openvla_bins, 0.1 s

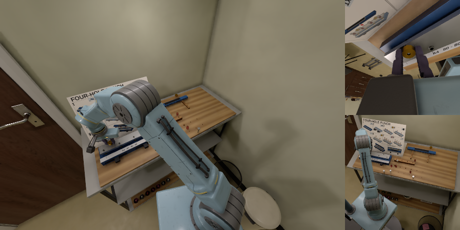R -345 144 648, 0 71 70, 99 -11 11, 25. Head -12 45. Camera 642, 0 -71 -71

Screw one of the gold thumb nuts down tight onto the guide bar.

128 127 129 127 145 145 0 128 128
